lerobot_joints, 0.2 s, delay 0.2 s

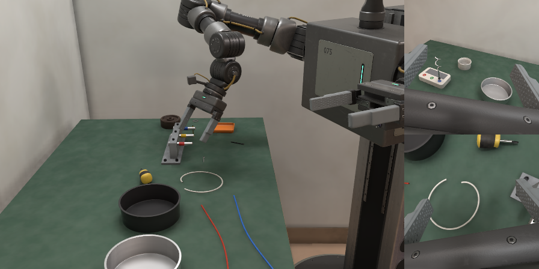R joints 112 33 -112 138 -70 -33 0, 503 -193 937, 60 13 -79, 21 -98 0, 110. L joints 24 114 -23 144 0 -34 -76, 485 398 1196, 98 -16 -7, -17 -98 -13, 110. Torso joints 657. Base. Camera 915 895 1435, -34 -85 -40, -92 39 -3
{"right_j1.pos": 111.6, "right_j2.pos": 33.4, "right_j3.pos": -111.9, "right_j4.pos": 138.5, "right_j5.pos": -70.3, "right_j6.pos": -33.1, "right_j7.pos": 0.1, "right_grip.pos": 100, "left_j1.pos": 24.1, "left_j2.pos": 114.0, "left_j3.pos": -22.5, "left_j4.pos": 143.9, "left_j5.pos": -0.1, "left_j6.pos": -34.3, "left_j7.pos": -75.7, "left_grip.pos": 100, "t1.pos": 657.1, "forward.pos": 0.0, "left.pos": 0.0, "turn_left.pos": 0.0}

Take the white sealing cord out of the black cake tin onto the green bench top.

{"right_j1.pos": 112.8, "right_j2.pos": 32.9, "right_j3.pos": -112.8, "right_j4.pos": 139.0, "right_j5.pos": -69.8, "right_j6.pos": -32.7, "right_j7.pos": 1.0, "right_grip.pos": 100, "left_j1.pos": 24.3, "left_j2.pos": 114.1, "left_j3.pos": -22.7, "left_j4.pos": 143.9, "left_j5.pos": -0.1, "left_j6.pos": -34.2, "left_j7.pos": -75.6, "left_grip.pos": 100, "t1.pos": 656.9, "forward.pos": 0.2, "left.pos": 0.0, "turn_left.pos": 0.0}
